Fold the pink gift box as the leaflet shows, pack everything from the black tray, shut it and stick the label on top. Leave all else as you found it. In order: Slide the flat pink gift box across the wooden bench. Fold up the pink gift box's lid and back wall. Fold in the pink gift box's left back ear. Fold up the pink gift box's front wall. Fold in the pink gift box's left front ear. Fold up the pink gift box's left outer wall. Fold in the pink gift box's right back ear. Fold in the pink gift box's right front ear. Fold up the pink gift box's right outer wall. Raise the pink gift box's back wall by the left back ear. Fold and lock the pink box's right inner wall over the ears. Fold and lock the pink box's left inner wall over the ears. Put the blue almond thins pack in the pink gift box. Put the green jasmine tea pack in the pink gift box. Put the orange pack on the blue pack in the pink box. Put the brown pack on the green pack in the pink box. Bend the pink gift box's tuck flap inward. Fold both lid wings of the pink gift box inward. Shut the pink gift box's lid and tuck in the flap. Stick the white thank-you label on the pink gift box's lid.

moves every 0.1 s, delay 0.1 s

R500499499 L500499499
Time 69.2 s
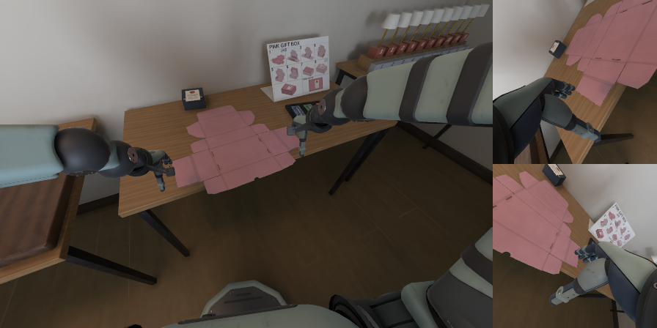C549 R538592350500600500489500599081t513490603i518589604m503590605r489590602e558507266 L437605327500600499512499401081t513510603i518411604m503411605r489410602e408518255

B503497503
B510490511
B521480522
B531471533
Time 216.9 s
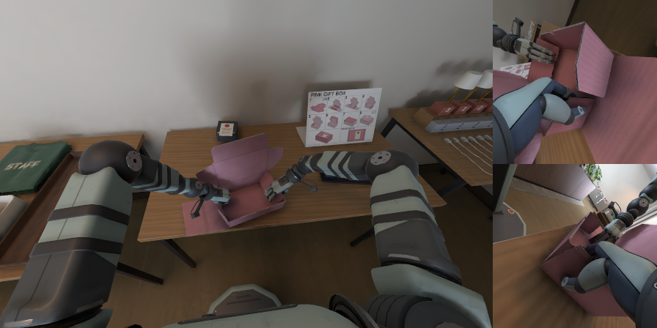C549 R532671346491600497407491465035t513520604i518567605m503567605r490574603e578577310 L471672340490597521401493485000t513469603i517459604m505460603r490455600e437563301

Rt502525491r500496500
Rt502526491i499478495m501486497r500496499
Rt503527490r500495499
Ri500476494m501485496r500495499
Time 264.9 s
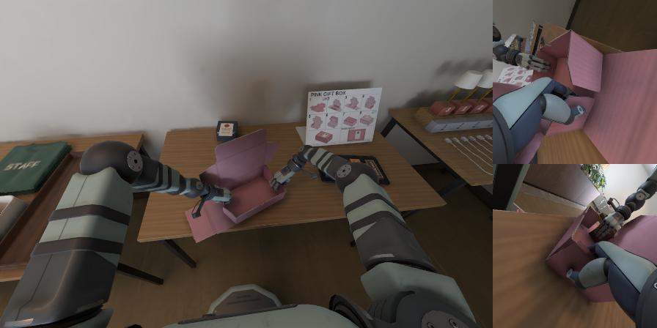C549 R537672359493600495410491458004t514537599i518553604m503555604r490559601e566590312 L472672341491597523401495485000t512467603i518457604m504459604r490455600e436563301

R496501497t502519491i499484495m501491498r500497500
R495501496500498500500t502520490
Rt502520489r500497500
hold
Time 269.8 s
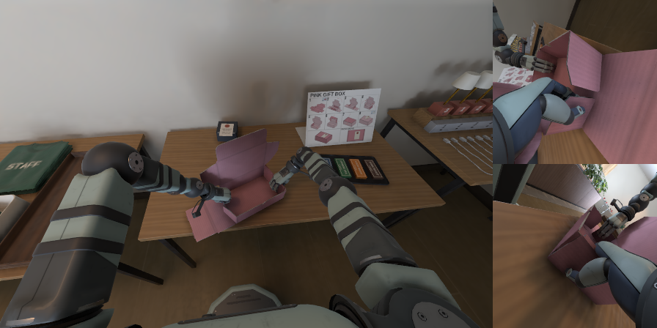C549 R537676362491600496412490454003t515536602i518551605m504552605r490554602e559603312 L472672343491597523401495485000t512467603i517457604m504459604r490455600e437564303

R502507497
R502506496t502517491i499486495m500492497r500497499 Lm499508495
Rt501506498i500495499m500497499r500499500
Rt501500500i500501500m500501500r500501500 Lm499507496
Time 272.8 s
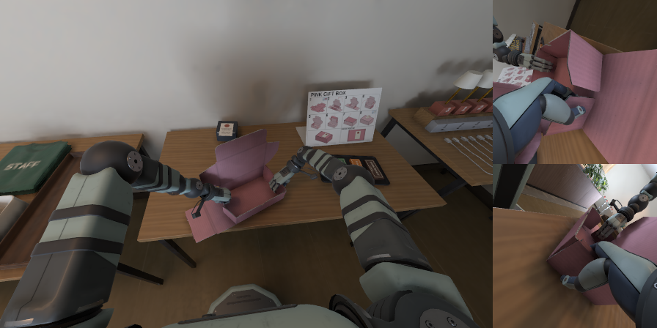C549 R537674359493600495411491455024t513523604i517561605m503558605r489560602e565593312 L472672341491597523401495485000t512468603i517457604m503459604r490455600e436563301

Rt499503500i500501500
Rt500503500
Rt500503500
Rt500503500
Rt500503500
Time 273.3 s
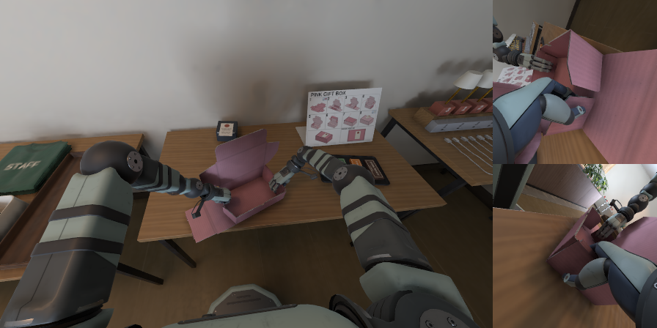C549 R537674359493600495411491455021t513527604i517562605m503561605r490561602e565592312 L472672341491597523401495485000t512468603i517457604m503459604r490455600e436563301

Rt500503500
Rt500503500
Rt500503500
Rt500503500
Rt500503500
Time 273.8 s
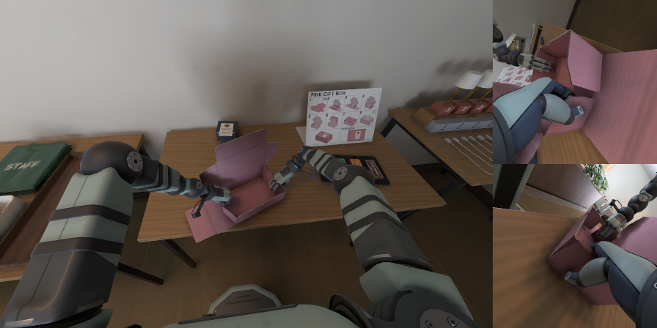C549 R537674359493600495411491455018t513531604i517562605m503561605r490561602e565592312 L472672341491597523401495485000t512468603i517457604m503459604r490455600e436563301

Rt500503500
Rt500501500
Rt500503498i500498500m500498499r500499500
Rt501509496i500494499m500496499r500498499
Rt501513494i500492498m500495498r500497499
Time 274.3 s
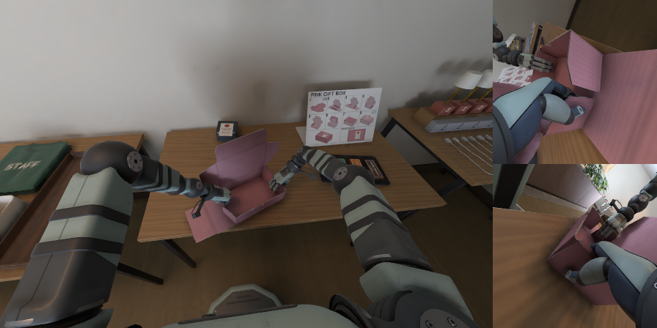C549 R537674359493600495411491455014t513533604i517561605m503560605r490561602e565592312 L472672341491597523401495485000t512468603i517457604m503460604r490455600e436563301

Rt501512495i500494499
R498499498t501510496m500497499
Ri500498500
R496499498
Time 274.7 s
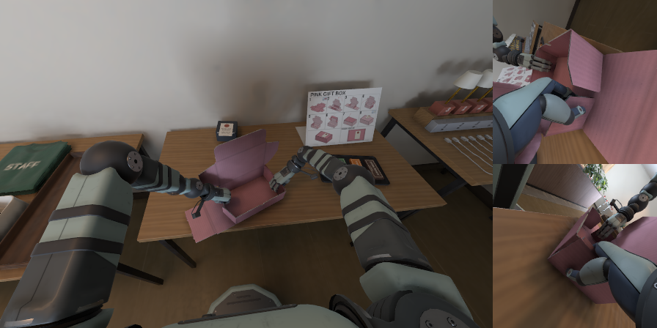C549 R537674359493600495411491455006t513537602i518555604m503556604r490558601e565592312 L472672341491597523401495485000t512468603i517457604m503460604r490455600e436563301

hold
R496498497i500498499
Rt501509496
hold
R496499498i500498500
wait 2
Rm500499500 L498503498498497499500t500485494i499508496m501505497
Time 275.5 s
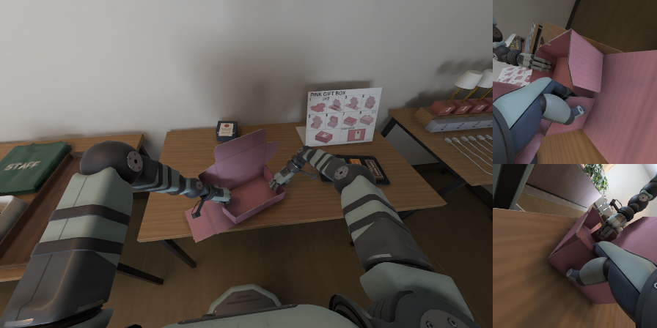C549 R537674359493600495411491456006t514537602i518555604m503556604r490558601e565592312 L472672341491597523401494485000t512468603i517457604m503460603r490455600e436563301

L497503498495494498500t501500500i500501500m500501500
L497502498494492497500t500501500i500499500m500499500r500499500
Rt500509497m500498500 L497501498493491496500
Rt500508497i500497499 L498500497493491496500t500500499i500499500m500499500r500498500
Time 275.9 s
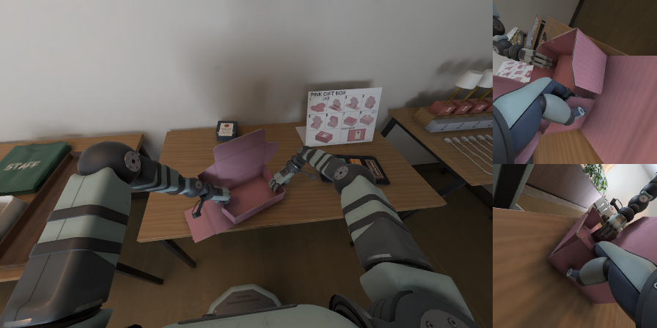C549 R536674359493600495411491455006t513538602i518556604m503557604r490558601e565592312 L471672340492598517402496478000t512470604i517457604m504459604r490455600e435564300

L498498497493491496500i500498500m500499500r500498500
Rt500508497i500496499m500497499 L498498498494491496500t500504500i500495500m499495500r500495500
Rr500499500 L498498498494491496500t500509501i501490501m499487500r500490501
L498498498494491497500t500511501i501487501m500483500r500487502
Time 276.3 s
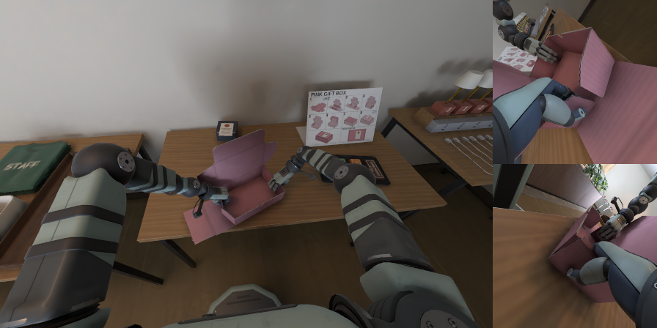C549 R536674358493600495411491455006t513538602i518556604m503557605r490559601e565591312 L471672339496600507406499466004t512472603i517454604m503456604r490452600e432564300

L499498497495492497500t501512501i501486501m500486501r500486502
Ri499495499m501496499 L502497491498490498500t501510500i500488500m501489501r500488501
L505496484499488499500t500506500r500494500
L508496480500486500500t500502500
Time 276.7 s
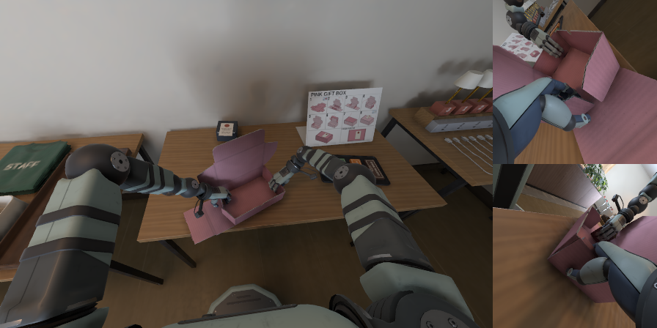C549 R536674358493600495411491455005t513538603i518556604m503557605r490559602e565591312 L471672337500600500411500454034t513485604i518438605m503438605r490436602e430564299

L509497479500486500500
L509500480500487500500m500499500
Rr500498500 L508503483500490500500
L508505484500492500500
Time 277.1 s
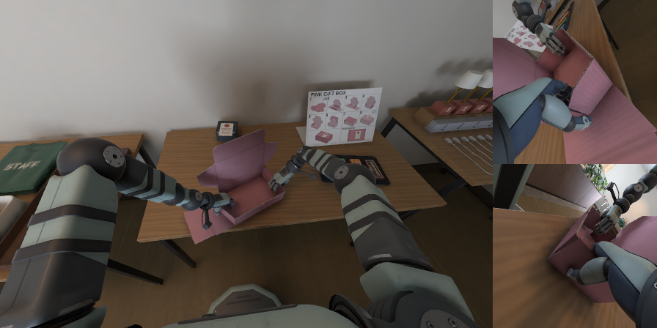C549 R536674358493600495411491455005t513538603i517556604m504557605r490558602e565591312 L475671330500600500422500437040t513487604i518435605m504435605r490434602e431560299

L507505486500493500500
L504502491500495500500
hold
hold
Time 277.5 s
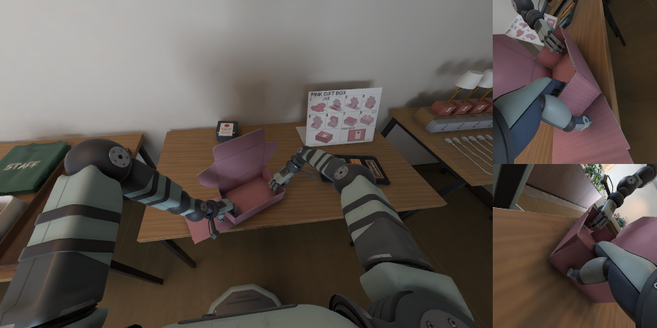C549 R536674358493600495411491455005t513538603i517555604m504556605r489558602e565592312 L478673325500600500429500430040t513487604i518435605m504434605r490434602e432561299

Lt500498500i500501500m500501500r500502500
L500500499t500495500i500505500m500505500r500505500
hold
Lt500496500i500504500m500505500r500505500
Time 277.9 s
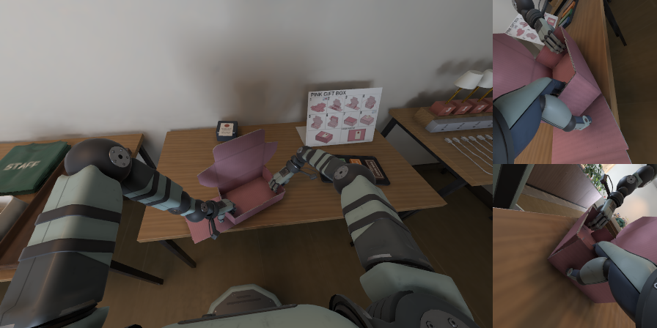C549 R536674358493600495411491455005t513538603i517555604m504556605r489558602e565592312 L478673325500600500429500430037t513485604i518436605m504436605r490436602e433561299

Lt500496500i500504500m500505500r500505500
Li500504500m500504500r500505500
Lt500497500i500504500m500505500r500505500
Rr500497499 Lt500497500i500504500m500505500r500505500
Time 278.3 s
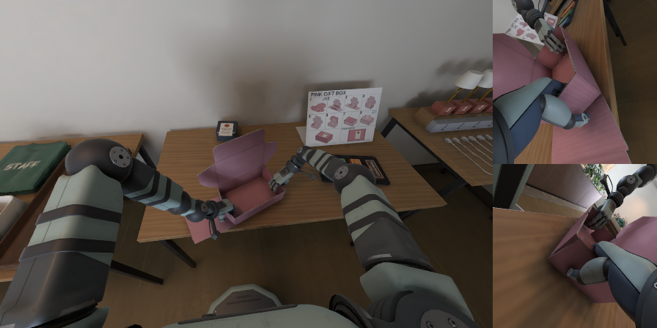C549 R536674358493600495411491455005t513538603i517555604m504556605r489558602e565592312 L478673325500600500429500430026t513481604i517442605m504442605r490442602e433561299

Lt500496500i500504500m500505500r500505500
Li500504500m500505500r500505500
Rt501507497m499497499 Lt500496500i500504500m500505500r500505500
Lt500496500i500504500m500505500r500505500
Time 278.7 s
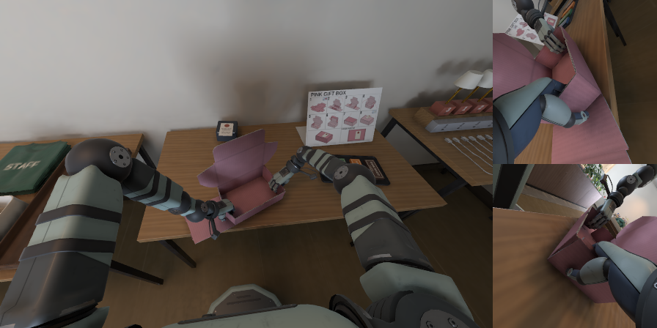C549 R536674358493600495411491455005t513538603i517555604m504556605r489557602e565592312 L478673324500600499429500430017t513477604i517447605m504448605r490448602e433561299

Rm500497499 Lt500496500i500504500m500505500r500505500
Lt500496500i500504500m500505500r500505500
Lt500496500i500504500m500505500r500505500
Lt500496500i500504500
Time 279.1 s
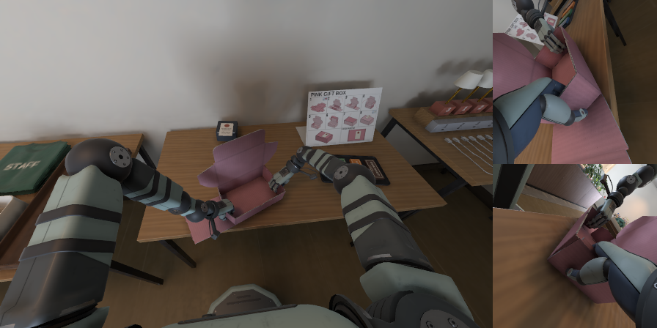C549 R536674358493600495411491455006t513538603i517555604m503556605r489557602e565592312 L478673324500600499429500430007t513472604i517452605m504455605r490454602e433561299

Lt499496500i500505500
Lt499498500
Lt501488496i500506497m500504498r500503500
Lt503476488i499512493m500508495
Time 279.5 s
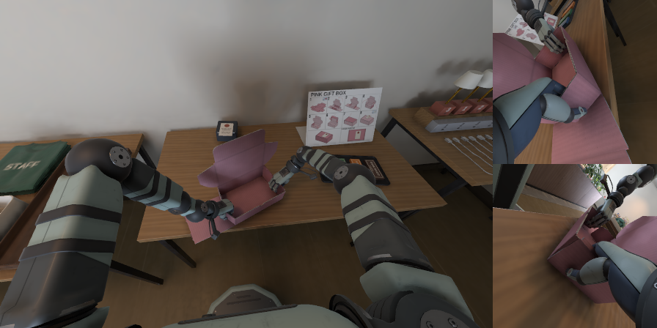C549 R536674358493600495411491455006t513538603i517555604m503556605r489557601e565592312 L478673325500600500429500430001t513470605i518456606m504457606r490458602e433561299

Lt505468481i499517490m501510494
Lt504470482r501505497
Lt504470483i499517491m503510494r501506497
hold
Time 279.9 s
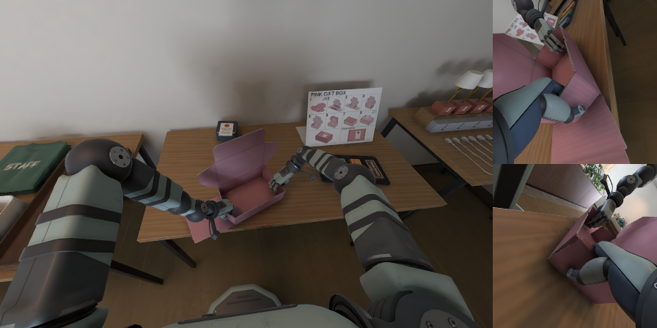C549 R536674358493600495411491455006t513537603i517555604m503556605r489557601e565592312 L478673324500600499429500430000t513467603i516457604m501459605r490460602e433561299

Lm503510495r501504498
hold
L500501501500502500500
L501503503500503500500
L501505504500504500500
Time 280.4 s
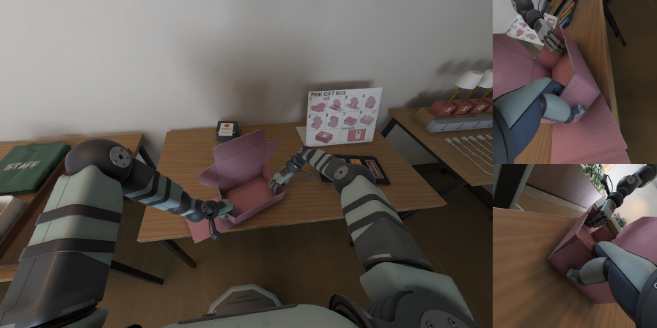C549 R536674358493600495411491455006t513537603i517555604m503556605r489557601e565592312 L478673325500600499428500431000t513467604i518457604m502459605r490461602e433561299

Rm500498500 L500506504500504500500
L501507504500504500500
Rt501509497i501496499 L501507504501503500500
L500506502
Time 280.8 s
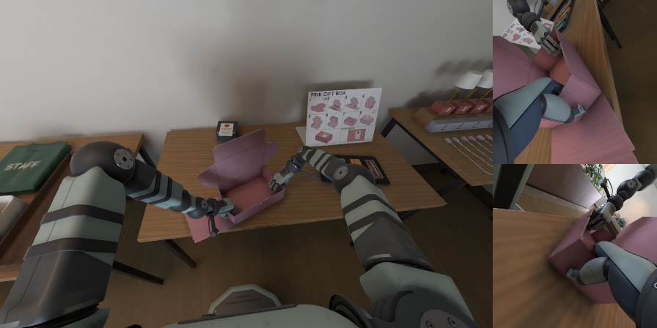C549 R536674359493600495411491455006t513537603i517555604m503556605r489557601e565592312 L479675327500600499424500435000t513467604i518458604m502459605r490460602e433563300

Lt503469483i499514493m503510494r501506497
Rm500497499 L498505500500500501500
Rt501510497
Rr501498499 L498505501
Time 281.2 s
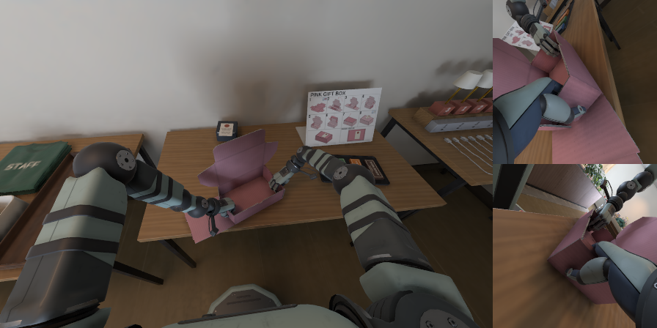C549 R536674359493600495411491455005t513537603i518554604m503556605r489557601e565592312 L479675328501600500423500437000t513468604i516458604m501459605r489459603e433564301

Rt501510496i499495499
R499500499t501513494i499493498m500496499 Lm503511493r502507497
R499503498t502517492i499492497m500495498
R499506498i500491497
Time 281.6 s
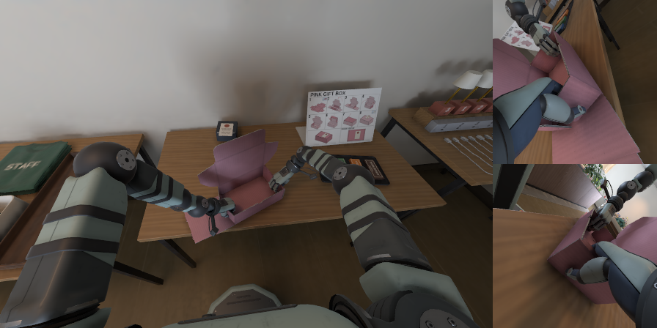C549 R536674359493600495411491455005t513537604i517554604m503555605r490557601e564592313 L479675328500600500422500437000t513468604i516458604m502459605r489459603e433564301

R500508498
R500510498
R500513498t502516493
R501515498t502519491m501494499r500500501
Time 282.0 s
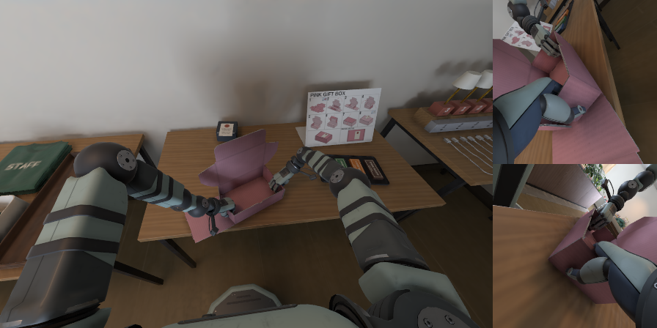C549 R537675360492600496411491455004t513538603i518554604m503555604r490557601e564595313 L479675328500600500422500437000t513468604i516458604m503459605r489459603e434564302

R500515497
hold
R500513497m500494498r500498500
Lm501511494r502508496
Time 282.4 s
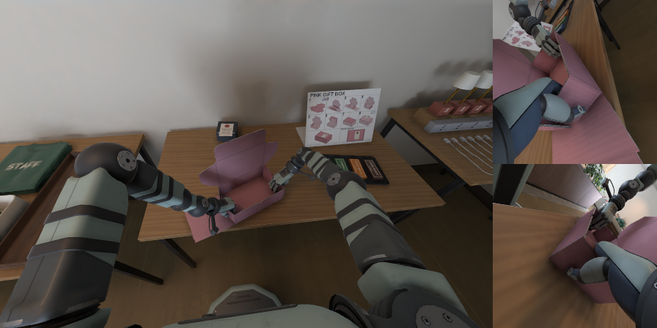C549 R537676361492600496411491455004t513539603i518555604m504556605r490558602e562598313 L479675329500600500423500437000t513468604i516458604m503459605r489459603e434564302

hold
hold
R501512498t504526485i499486496m500491497r500496499
R502511498t504528483i499485495m500490496
R502510499
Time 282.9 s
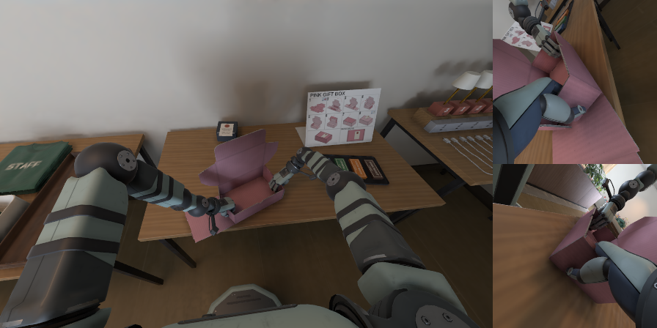C549 R537676361492600496411491455003t513539603i518555604m504556605r490557602e562598313 L479675329500600500423500437000t513468604i516458604m504459605r490459603e434564302

R502509499i499484494
R502508500
R503506500
R503505500 Li500513494m500510494r501508495
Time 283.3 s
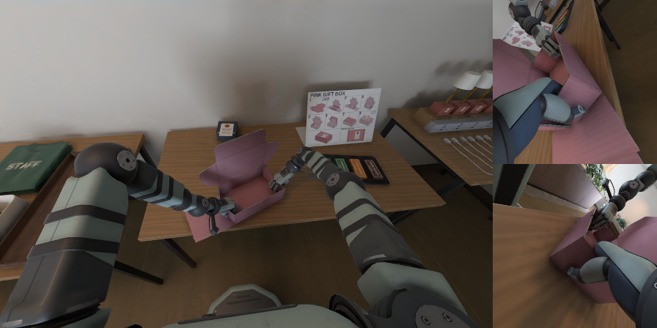C549 R537675361492600496411491454003t513540603i518555604m503556605r490557602e562598313 L479675329500600500423500437000t513468604i516458604m504459605r490459603e434564302

R503504500
hold
hold
hold
